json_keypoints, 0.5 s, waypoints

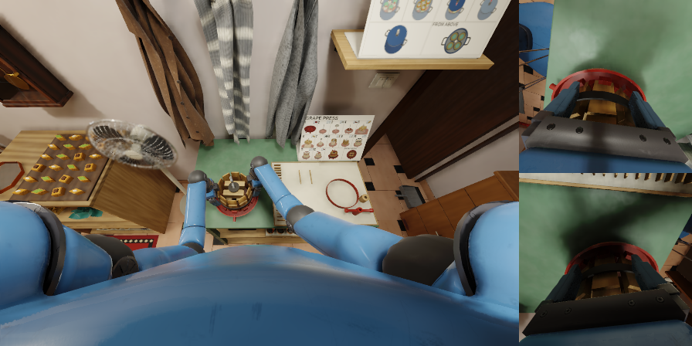R 502 33 112, -4 14 -99, -97 -26 0, 90. L 447 235 110, 4 -14 -99, 96 26 1, 90. Base. Head 0 61. Camera 96 0 990, 49 0 -87, 0 -100 0
{"right": {"points": [506.1, 16.3, 230.5, 554.6, 47.0, 111.7, 448.4, 19.0, 111.8]}, "left": {"points": [442.3, 251.6, 229.3, 500.3, 249.9, 110.8, 394.5, 220.9, 110.2]}, "base": [0.0, 0.0, 0.000], "head": [0.001, 1.060]}

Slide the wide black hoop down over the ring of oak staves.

{"right": {"points": [511.2, -2.2, 208.1, 552.6, 55.2, 96.9, 447.4, 27.4, 96.7]}, "left": {"points": [438.3, 272.5, 206.4, 503.4, 243.7, 95.5, 398.5, 215.1, 94.7]}, "base": [0.0, 0.3, 0.000]}
